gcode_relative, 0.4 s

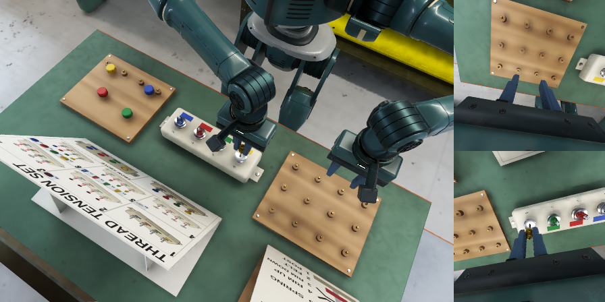R 451 110 107, 0 0 -100, 1 -100 0, 14. L 406 329 129, -1 0 -100, 1 -100 0, 42. Base. Camera 734 225 706, -38 -21 -90, -53 85 3

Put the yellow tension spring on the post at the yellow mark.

T1 G91 G1 X-1.2 Y-0.4 Z-4.1 A0.0 B0.0 C0.0 S7.7
